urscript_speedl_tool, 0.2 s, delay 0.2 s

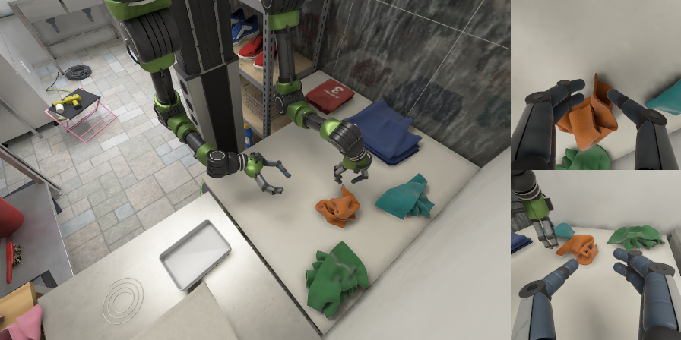R 79 710 440, 85 26 -45, -47 0 -88, 50, tips 0 -34 145, 12 33 146, -12 33 147. L 332 776 488, 0 100 0, 98 0 -22, 32, tips 0 25 145, 12 -24 146, -12 -24 146. Base. Camera 1710, -2 82 57, 100 2 0

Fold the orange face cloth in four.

speedl(in_tool([0.000, 0.000, 0.000, 0.00, 0.00, 0.00]), a=5) # right
rq_move(153) # right
set_thumb([0.000, 0.000, 0.000]) # right
set_index([0.000, 0.000, 0.000]) # right
set_middle([0.000, 0.000, 0.000]) # right
speedl(in_tool([-0.013, 0.002, 0.064, 0.00, 0.00, 0.00]), a=5) # left
rq_move(187) # left
set_thumb([0.000, 0.000, 0.000]) # left
set_index([0.000, 0.000, 0.000]) # left
set_middle([0.000, 0.000, 0.000]) # left
set_base([0.000, 0.000, 0.00])
